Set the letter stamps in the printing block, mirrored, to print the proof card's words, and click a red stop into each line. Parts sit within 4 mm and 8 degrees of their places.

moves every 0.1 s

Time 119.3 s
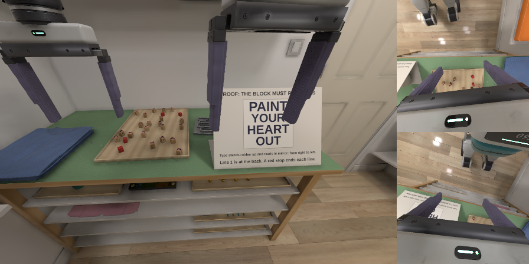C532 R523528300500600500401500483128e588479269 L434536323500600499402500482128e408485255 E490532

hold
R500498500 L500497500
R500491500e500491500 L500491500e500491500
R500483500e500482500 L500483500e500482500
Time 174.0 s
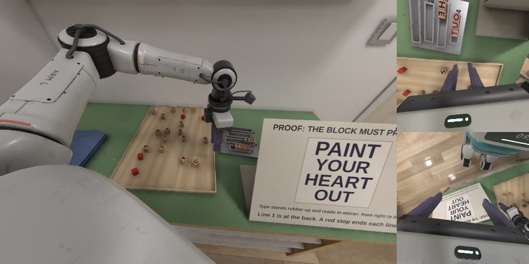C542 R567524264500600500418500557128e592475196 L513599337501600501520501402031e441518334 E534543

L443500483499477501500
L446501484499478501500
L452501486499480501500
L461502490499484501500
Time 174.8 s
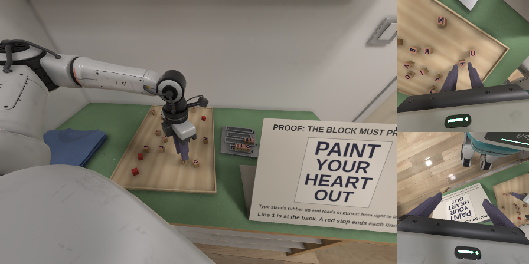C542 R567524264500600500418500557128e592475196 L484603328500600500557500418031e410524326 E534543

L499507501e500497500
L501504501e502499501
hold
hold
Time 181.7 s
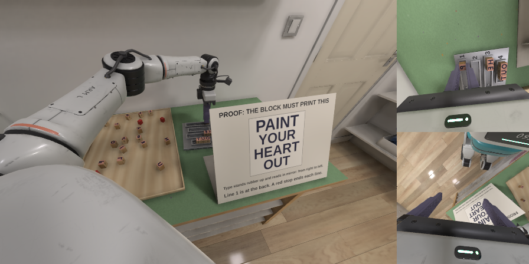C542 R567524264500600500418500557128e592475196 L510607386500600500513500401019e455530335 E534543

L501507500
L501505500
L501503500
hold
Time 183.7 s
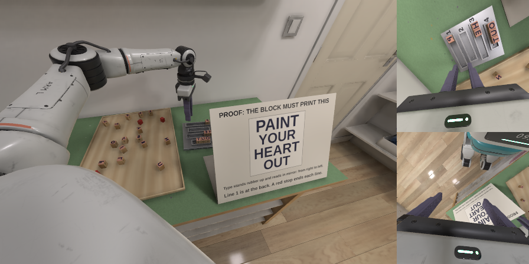C542 R567524264500600500418500557128e592475196 L485599383501600501478501402031e431526334 E534543

L440500490499524501500
L440500491500523501500
L441501491499523501500e456503479
L441500491499523501500
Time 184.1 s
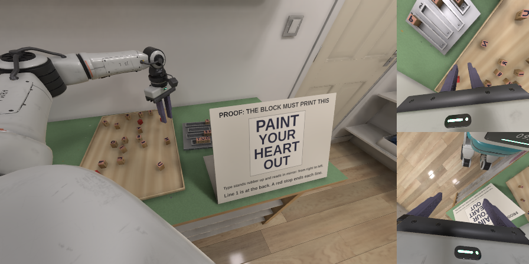C542 R567524264500600500418500557128e592475196 L459599379501600501445501416031e409528326 E534543

L441500491499523501500
L442500492500523501500
L447501492500521501500
L455501493500518501500
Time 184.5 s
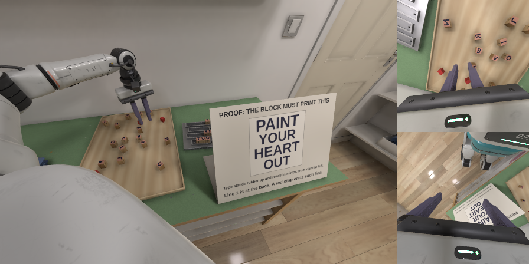C542 R567524264500600500418500557128e592475196 L435599376501600501421501438031e393533315 E534543

L467503495499513501500
L477505497499509501500
L487508499500505501500
L494510499500502501500
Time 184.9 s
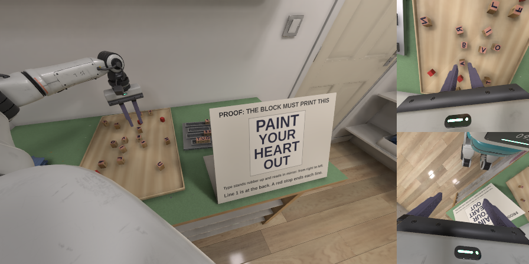C542 R567524264500600500418500557128e592475196 L426602375500600500414500448031e388535310 E534543

L498509500
L500506500500500500500
L500503500
hold
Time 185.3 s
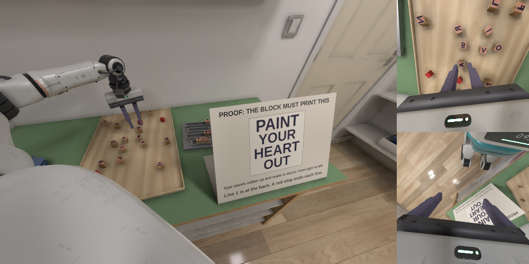C542 R567524264500600500418500557128e592475196 L426604375500600500414500448031e388536310 E534543

hold
hold
L502505501
L503510501
L502513501
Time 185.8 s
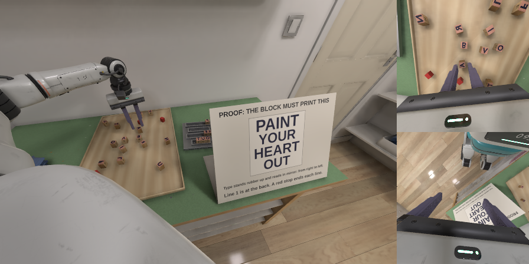C542 R567524264500600500418500557128e592475196 L427606375500600500414500448031e388536310 E534543

L501513501
L500511500
L500507500500500500469
hold
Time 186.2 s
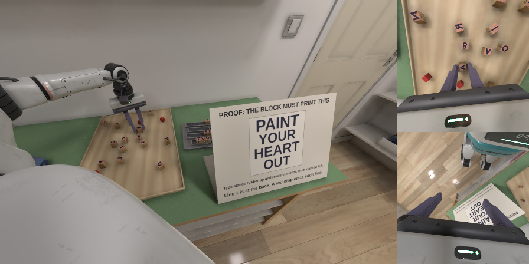C542 R567524264500600500418500557128e592475196 L427611375500600500414500448031e389536311 E534543

hold
hold
hold
hold
L500499500
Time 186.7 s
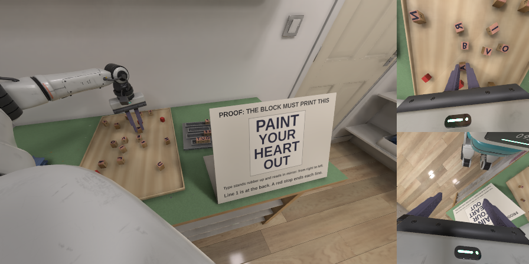C542 R567524264500600500418500557128e592475196 L427611375500600500414500448019e389536311 E534543

L500491500
L500483500
L500477500
L502474500
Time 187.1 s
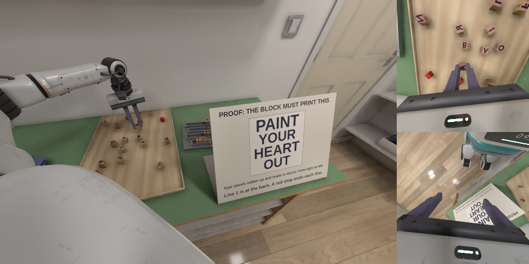C542 R567524264500600500418500557128e592475196 L427604375500600500414500448019e388536310 E534543

L510478501500496500500
L522483503500491500500
L541489506499483500500e521487520
L557493508499476500500e531483527
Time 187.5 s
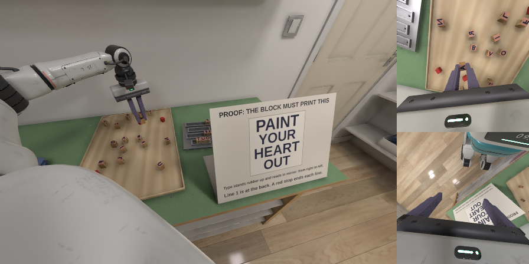C542 R567524264500600500417500556128e592475196 L437597376500600500423500437019e393533315 E534543

L564496510500473500500e538483529
L566499510501472499500
L565500509501472499500
L565500509500472499500
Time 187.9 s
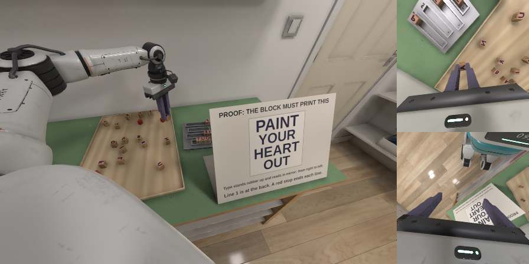C542 R567524264500600500418500557128e592475196 L465596380499600500455500411019e412526328 E534543

L565500510500472499500
L564500509501473499500
L557500508501476499500
L549500507501479499500
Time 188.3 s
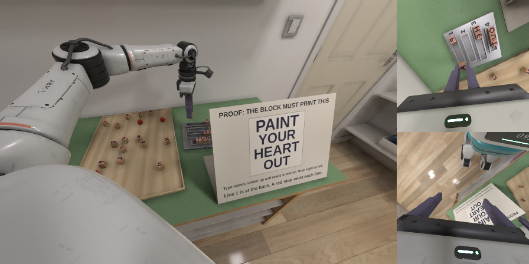C542 R567524264500600500418500557128e592475196 L492596384500600499493499400019e436525335 E534543

L537502506501484499500
L525504504501489500500
L514507503500494500500
L506510502500497499500
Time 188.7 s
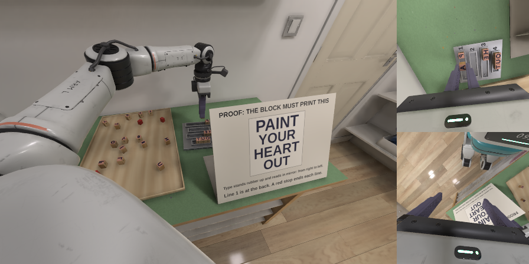C542 R567524264500600500418500557128e592475196 L504597385500600500511500401019e449526335 E534543

L501509501
L499505500
L500502500
Le501496499
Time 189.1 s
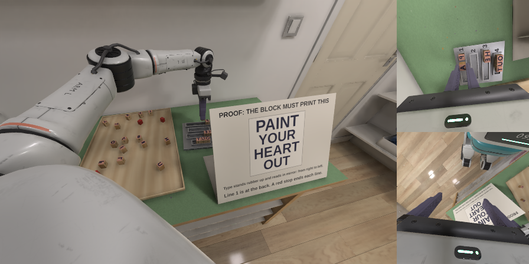C542 R567524264500600500418500557128e592475196 L505600386501600500512500401019e448528336 E534543

hold
hold
hold
L499504500
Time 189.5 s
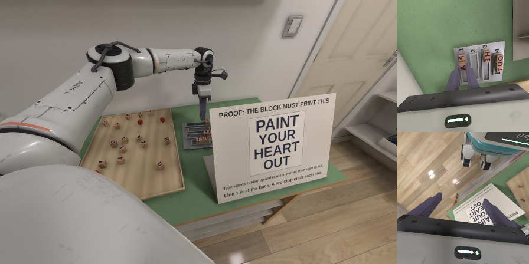C542 R567524264500600500418500557128e592475196 L505601386501600500512500401019e449526335 E534543

L499508500
L500511500
L500512500
L500512500
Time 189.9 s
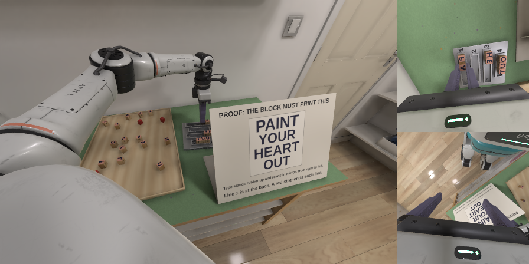C542 R567524264500600500418500557128e592475196 L505605386500600500512500401019e449528336 E534543

L501510500
L502508500
L502506500
L501505500
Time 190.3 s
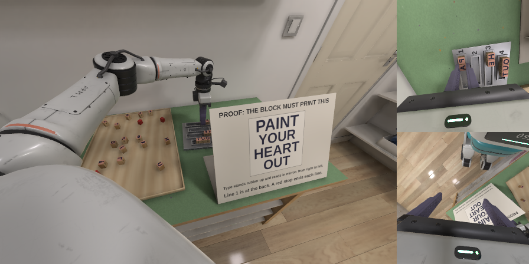C542 R567524264500600500418500557128e592475196 L505609386500600500512500401019e450530336 E534543

L500503500
hold
L500501500
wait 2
L500501500500500501512
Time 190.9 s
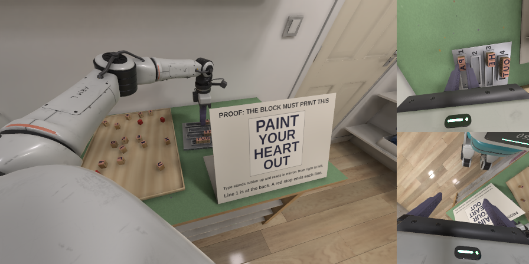C542 R567524264500600500418500557128e592475196 L505609386500600500512500401019e450530336 E534543

hold
hold
hold
L501497500
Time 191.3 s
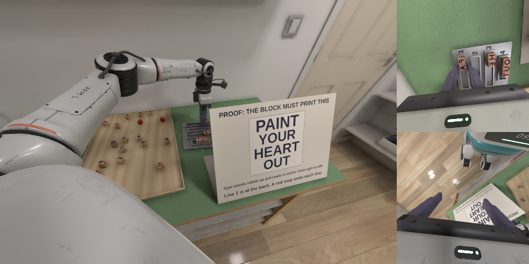C542 R567524264500600500418500557128e592475196 L505609386500600500512500401031e450531336 E534543

L501491500
L500486500
L499484500
L496485498500501500500
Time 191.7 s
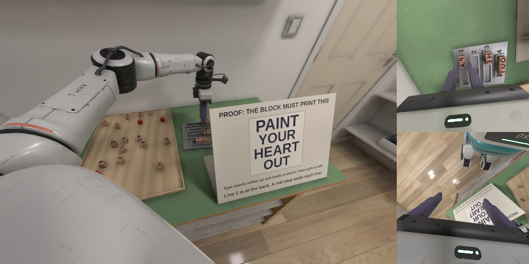C542 R567524264500600500418500557128e592475196 L505603386500600500512500401031e450528336 E534543

L488487494500503500500
L474489488500506500500
L459492481500510500500
L450496475500512500500
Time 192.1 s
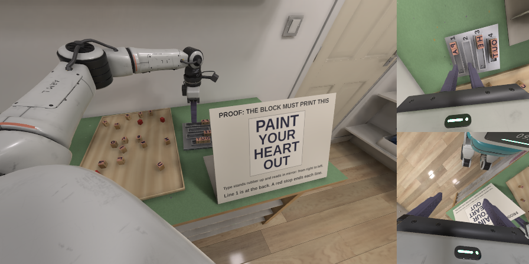C542 R567524264500600500418500557128e592475196 L492599379500600501501501400031e435525335 E534543

L447499473499513500500
L447500473499513500500
L446500474499513500500
L446500474499513501500
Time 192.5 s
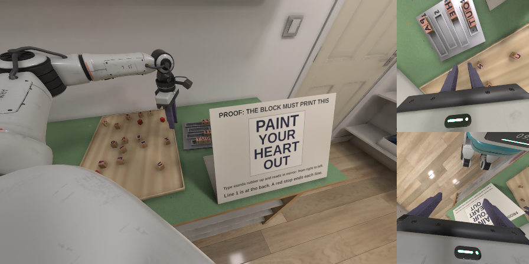C542 R567524264500600500418500557128e592475196 L469599368501600501481501402031e409527326 E534543

L446501474499513501500
L446501473499513501500
L446500473499513501500
L447500474499513501500
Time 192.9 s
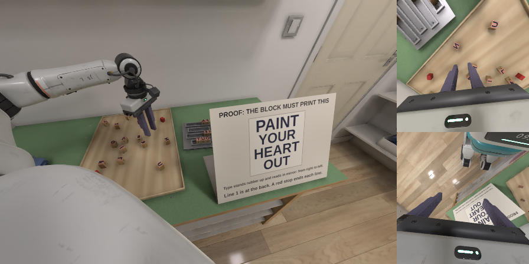C542 R567524264500600500418500557128e592475196 L445599357501600501463501407031e389535311 E534543

L447500475499513501500
L450500476499512501500e474525457
L455501478499511501500
L464502483499509501500
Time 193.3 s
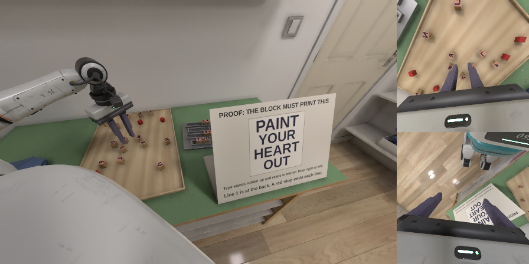C542 R567524264500600500418500557128e592475196 L425600347501600501447501415031e377545292 E534543

L472504487499506501500
L483507492499504501500
L491510496
L497510499500501501500
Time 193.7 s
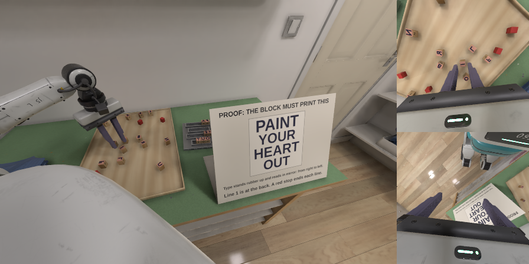C542 R567524264500600500418500557128e592475196 L419603344500600500443500418031e374548285 E534543

L499507500
L500504500
L500502500
hold
hold
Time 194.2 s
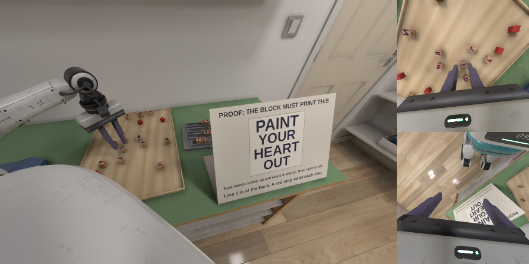C542 R567524264500600500418500557128e592475196 L419604344500600500442500418031e374548284 E534543

L500505500500499500500
L500510501
L500513501
L500513501
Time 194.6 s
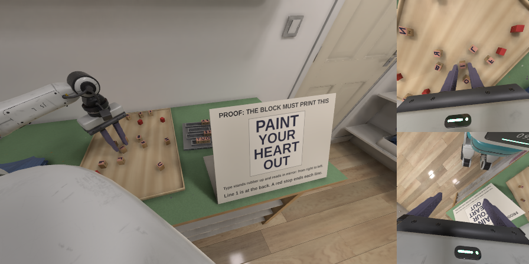C542 R567524264500600500418500557128e592475196 L419607344500600500443500418031e374548284 E534543

L500510500
L500506500500500500469
L500503500
hold
